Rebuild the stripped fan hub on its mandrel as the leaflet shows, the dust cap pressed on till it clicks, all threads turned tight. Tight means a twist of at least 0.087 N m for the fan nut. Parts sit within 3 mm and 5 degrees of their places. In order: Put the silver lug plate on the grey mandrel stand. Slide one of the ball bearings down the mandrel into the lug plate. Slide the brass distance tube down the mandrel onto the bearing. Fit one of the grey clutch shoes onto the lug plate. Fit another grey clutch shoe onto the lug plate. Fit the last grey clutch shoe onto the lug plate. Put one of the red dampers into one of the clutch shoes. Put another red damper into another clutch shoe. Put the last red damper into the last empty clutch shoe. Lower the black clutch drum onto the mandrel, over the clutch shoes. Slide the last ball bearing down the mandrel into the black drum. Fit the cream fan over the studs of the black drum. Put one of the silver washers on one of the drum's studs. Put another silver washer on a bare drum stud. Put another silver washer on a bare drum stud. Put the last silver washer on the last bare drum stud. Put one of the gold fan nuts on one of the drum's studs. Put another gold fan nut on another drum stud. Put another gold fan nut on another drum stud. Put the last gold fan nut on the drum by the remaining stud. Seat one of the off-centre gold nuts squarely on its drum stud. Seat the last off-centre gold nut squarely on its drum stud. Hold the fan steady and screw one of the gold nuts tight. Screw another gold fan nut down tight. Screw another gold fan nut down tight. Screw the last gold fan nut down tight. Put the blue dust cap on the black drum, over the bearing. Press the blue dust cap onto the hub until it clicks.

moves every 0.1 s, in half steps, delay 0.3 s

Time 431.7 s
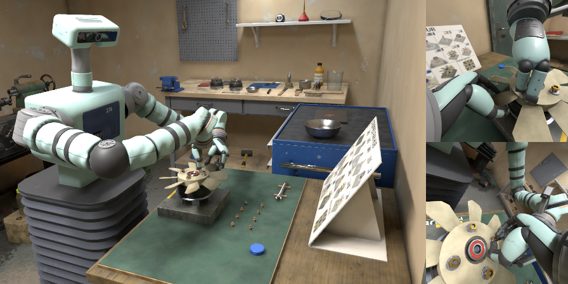C520 R485616512500600500482500598005t515527590i515552592m505537554e437578440 L496620517454576455430500572020t513483605i513439605m505463558e474618616

Rm500500505
Rt500504500i501494499m500501504 Lt500499500
hold
Rt500504500i500495500
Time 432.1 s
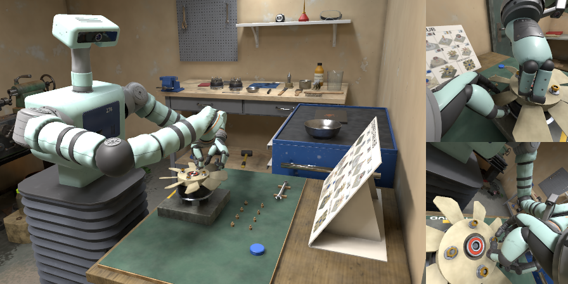C520 R485616512500600500472500596005t515527590i515552592m505536559e439578444 L496620517454576455430500572020t513484605i512439606m505464560e474618616

Rt500503500i500501500
Rt500498500i500499499
Rt500501499i500496498m500500499
Rm500500497
Rt500502499i501495498 Lm500500501
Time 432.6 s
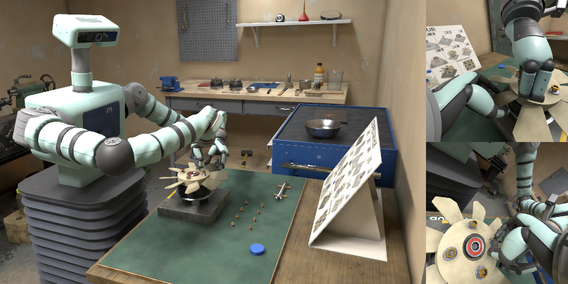C520 R485616512500600500472500596000t515530591i516549592m505537563e440578444 L496620517454576455430500572020t513484605i512439606m505464561e474618616

Rt500503499i501495498m500500497
Rt500504498i501494497m500500497
R497498498500504500500
R497498498500508500500t500505498i501493497m500500497
R499498497500530500500t501505497
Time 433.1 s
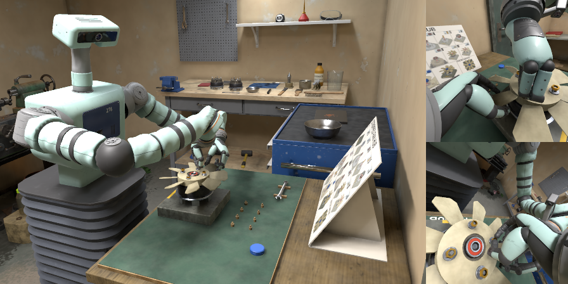C520 R485616512500600500472500596000t515530590i515548592m505537559e440578444 L496620517454576455430500572020t513484605i512438606m505464561e474618616

R499498497500564500500m500500498
R498500496501586498500m500500498
R496498495501592498500
R496498495501594498500m500500498e475470468
